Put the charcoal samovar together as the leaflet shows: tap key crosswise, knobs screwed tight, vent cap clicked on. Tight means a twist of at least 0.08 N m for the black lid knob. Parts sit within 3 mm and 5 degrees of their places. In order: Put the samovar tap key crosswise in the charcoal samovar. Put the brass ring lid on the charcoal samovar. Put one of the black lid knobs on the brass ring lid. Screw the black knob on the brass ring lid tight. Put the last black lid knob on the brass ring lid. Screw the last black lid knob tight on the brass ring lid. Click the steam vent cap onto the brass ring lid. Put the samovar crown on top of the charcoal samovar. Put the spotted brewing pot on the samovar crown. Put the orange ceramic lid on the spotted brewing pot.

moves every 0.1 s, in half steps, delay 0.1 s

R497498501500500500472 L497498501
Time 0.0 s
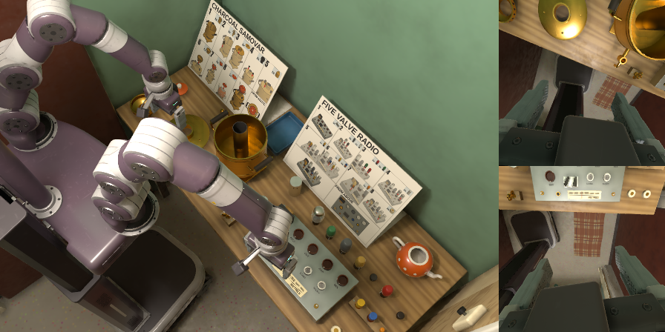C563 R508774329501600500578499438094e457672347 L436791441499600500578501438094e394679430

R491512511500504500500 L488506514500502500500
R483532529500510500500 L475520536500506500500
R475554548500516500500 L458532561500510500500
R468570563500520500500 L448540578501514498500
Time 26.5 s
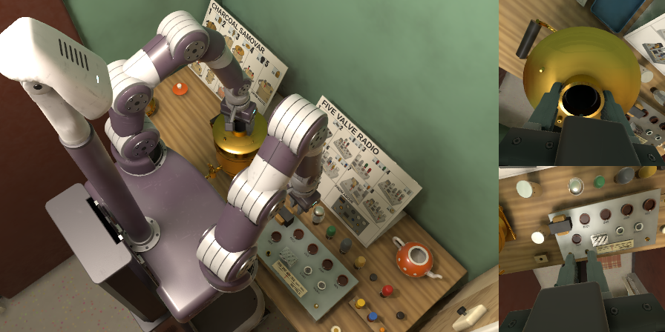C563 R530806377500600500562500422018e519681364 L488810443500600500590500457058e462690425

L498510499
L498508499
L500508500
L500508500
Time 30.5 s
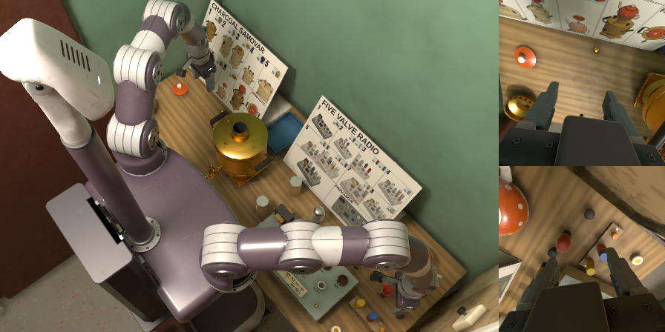C563 R602843318499600501484501401070e563729319 L453829503501600500563499423066e442715464

R542586465499528498500 L476510511502504501500
R525588478499526498500
R512572489499520498500
R504550495499514498500
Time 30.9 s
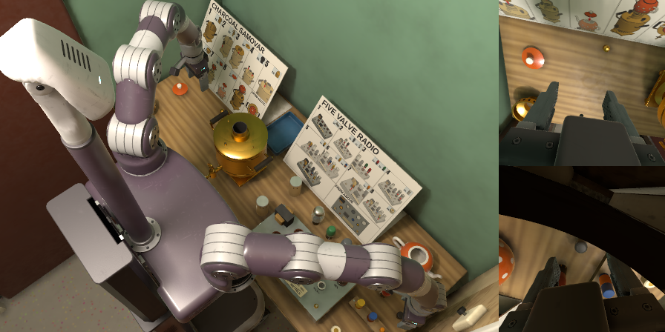C563 R609860313499600501466500406070e563751317 L450831505500600500562500422066e440716465

R501524498
hold
hold
hold
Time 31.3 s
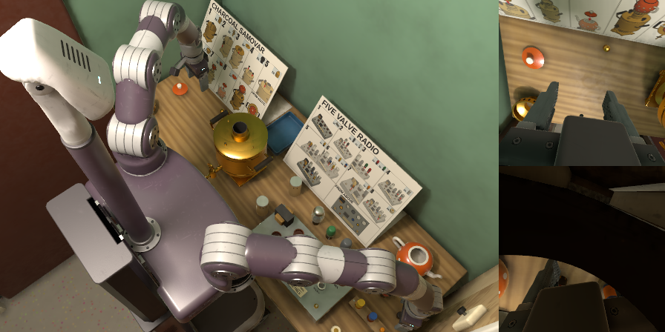C563 R609864313500600500463500407070e563755317 L450831505500600500562500422066e440716465

hold
hold
hold
L496500499
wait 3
R498502501500500500468
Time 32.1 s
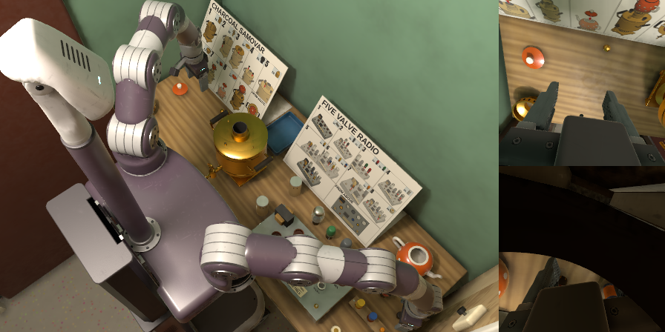C563 R609864313500600500464500407070e563755317 L450831505500600500562500422066e440717465

R498506501
R498508501
R499508502
R499510502
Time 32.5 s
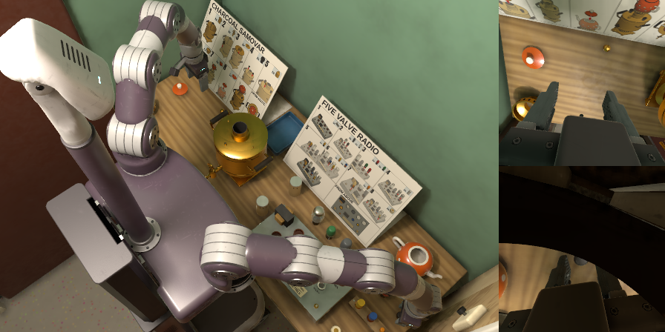C563 R609866313500600500464500407038e563757317 L450831505500600500562500422066e440717465

R498510499
R496510499
R498510499
R498510499
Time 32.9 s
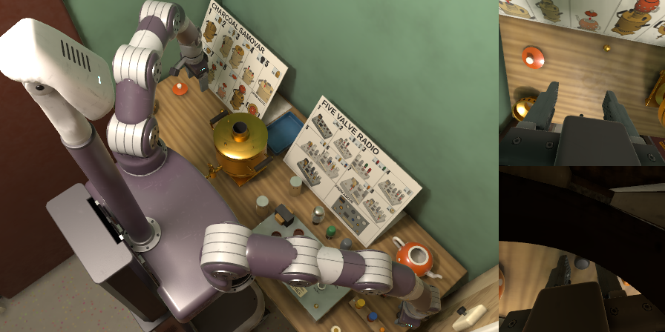C563 R609868313500600500464500407038e562760317 L450831505500600500562500422066e440717465

R498510499
R498510499
R498510499
R500508500
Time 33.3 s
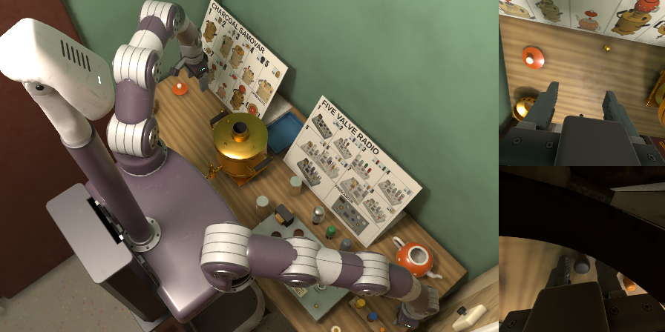C563 R609871313500600500464500407038e561763317 L450831505500600500562500422066e440717465

R498508499
hold
hold
hold
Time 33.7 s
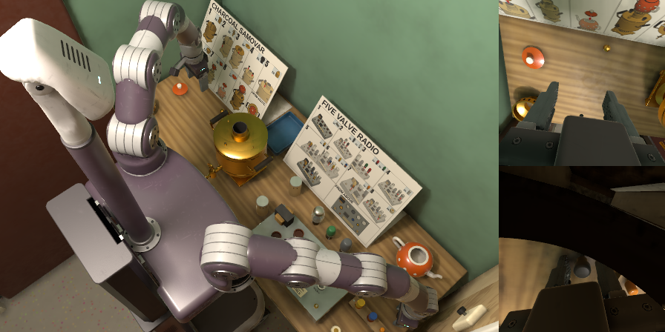C563 R609872313500600500464500407038e561765317 L450831505500600500562500422066e440717465

R498498499500500500462
hold
hold
hold
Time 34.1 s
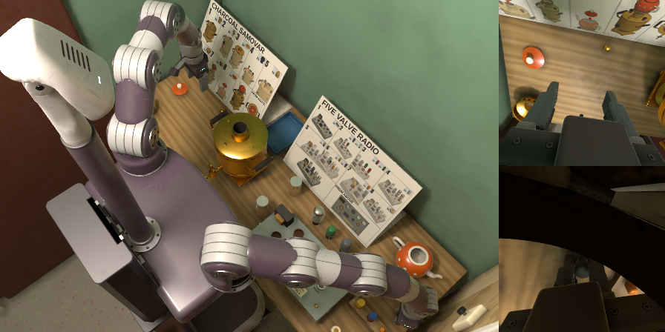C563 R609872313500600500464500407021e561765317 L450831505500600500562500422066e440717465

R498492499
R498468499
R495440503500498500500
R489412509500490500500
R480398519500478500500
